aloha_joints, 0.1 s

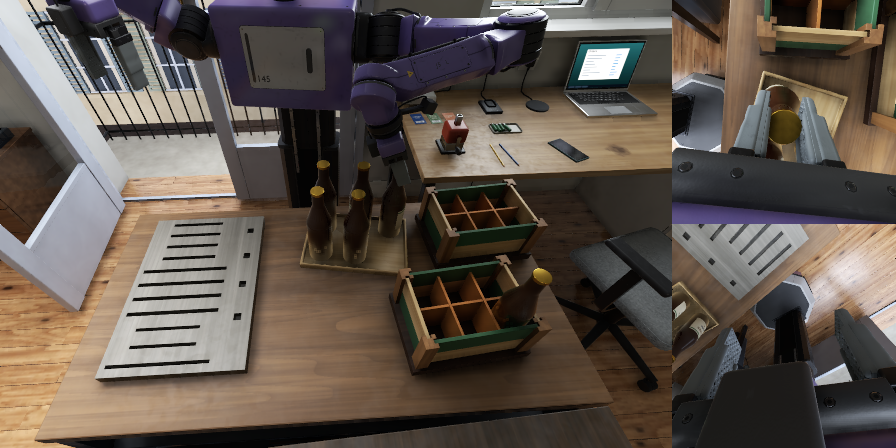R joints 157 53 55 108 -6 -125 111, 401 -240 412, 0 0 -100, -34 -94 0, 94. L joints 117 66 66 132 -42 -131 26, 372 296 199, -4 37 -93, 99 10 0, 28. Torso joints 836. Base. Camera 948 204 669, -66 -6 -75, -9 100 0
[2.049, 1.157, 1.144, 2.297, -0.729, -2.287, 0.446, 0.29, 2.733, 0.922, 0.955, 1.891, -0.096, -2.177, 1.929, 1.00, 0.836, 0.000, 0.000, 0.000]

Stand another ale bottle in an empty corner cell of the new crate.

[2.089, 1.156, 1.159, 2.294, -0.652, -2.337, 0.471, 0.19, 2.736, 0.923, 0.954, 1.891, -0.093, -2.180, 1.930, 1.00, 0.835, 0.000, 0.000, 0.000]
